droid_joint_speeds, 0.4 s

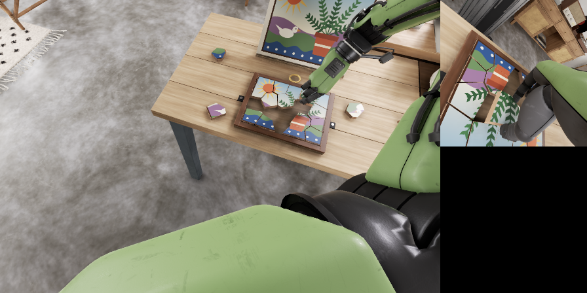R joints -61 129 78 60 8, 439 -402 73, 30 11 -95, -56 83 -8, 25, tips 15 19 124, 15 73 125, 6 44 63, -10 43 56. Torso joints 663. Base. Head -17 64. Camera 109 -19 596, 42 -13 -90, -30 -95 0

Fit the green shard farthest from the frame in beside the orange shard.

[0.00, 0.00, 0.02, -0.02, 0.00, 0.90, 0.000, 0.000, 0.000, 0.000, 0.000, 0.000, 0.000, 0.000, 0.000, 0.000, 0.000, 0.000, -0.045, 0.000, 0.000, 0.000, 0.00, 0.00]
